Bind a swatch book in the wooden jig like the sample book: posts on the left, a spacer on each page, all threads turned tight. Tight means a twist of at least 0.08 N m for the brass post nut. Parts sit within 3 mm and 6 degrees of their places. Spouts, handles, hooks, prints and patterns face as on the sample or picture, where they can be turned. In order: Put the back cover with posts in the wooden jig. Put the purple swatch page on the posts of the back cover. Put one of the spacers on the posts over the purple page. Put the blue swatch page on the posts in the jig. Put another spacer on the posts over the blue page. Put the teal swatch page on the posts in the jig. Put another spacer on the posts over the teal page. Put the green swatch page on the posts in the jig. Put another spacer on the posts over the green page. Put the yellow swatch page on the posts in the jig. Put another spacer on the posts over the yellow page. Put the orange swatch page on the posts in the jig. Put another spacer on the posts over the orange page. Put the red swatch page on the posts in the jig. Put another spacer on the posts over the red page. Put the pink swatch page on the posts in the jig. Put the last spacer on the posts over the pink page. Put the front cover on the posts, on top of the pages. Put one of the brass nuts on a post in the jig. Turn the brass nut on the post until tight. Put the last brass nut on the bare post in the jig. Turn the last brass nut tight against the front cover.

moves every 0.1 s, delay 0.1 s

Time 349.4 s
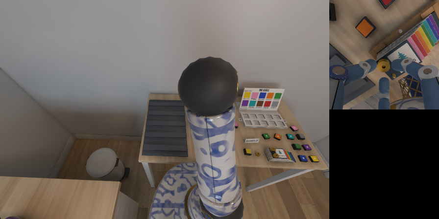C551 R556663337500600500534500406028t500478647i519511647m481511646e520539297

R500507499
R500507500
R500505500
hold
hold
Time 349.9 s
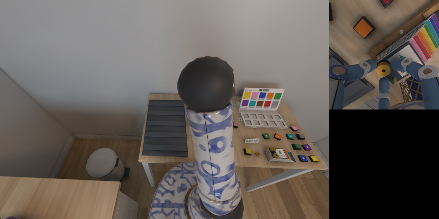C551 R556666336500600500534500406028t500478647i519511647m481511646e521540300

R500500500
hold
Rt500505500i496498500m504498500
hold
Rt500505500i496497500m504497500
Rt500502499i498499499m502499499
Rt500507497i492495496m507495496
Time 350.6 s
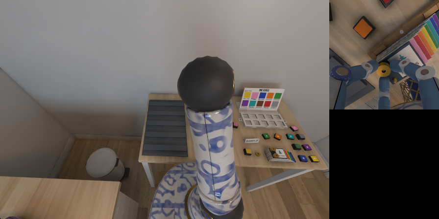C551 R556666337500600500534500406021t500482647i516509647m484509647e521540300

Rt500513493i485491491m515491491
Rt500517491i481489488m519489488
hold
Rt500515492
Rm517489489
R500500500
R500501500
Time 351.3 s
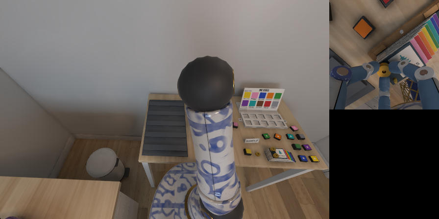C551 R556666337500600500534500406016t500484646i514509645m487508645e521540300

hold
hold
R500501500500501500500
R500502500500505500500
R500502499500510500500
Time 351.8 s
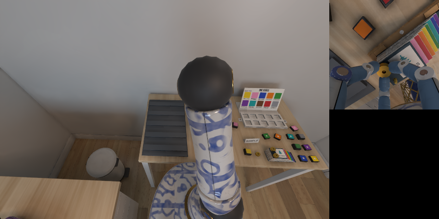C551 R556667337500600500531500405016t500484646i514508645m487508645e520540300

R500502499500512500500
R501502500500511500500m516490491
R501503500499509500500
R501502500499506500500
R501502500500505500500m514489491
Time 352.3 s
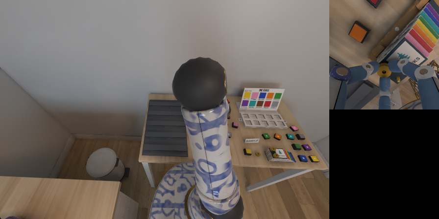C551 R556667337500600500514500401016t500483646i515506645m488509644e518541301

R500500500500499500500
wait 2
Ri479492488m514489491
hold
Rt500509496i487495494m509493495
Rt500502499i498499499m502499499
Rt500499500i501500500m500501500
Rt500499500i501500500m499501500
R501501500t500499500
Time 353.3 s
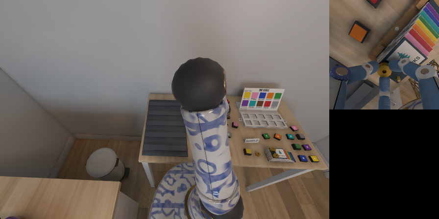C551 R555667337500600500516500401019t500482646i517507645m486509645e518541301

hold
R500500500500499500500i500501500
R500500500500496500500i501501500
R500500500500493500500t500501499
R500500500500492500500
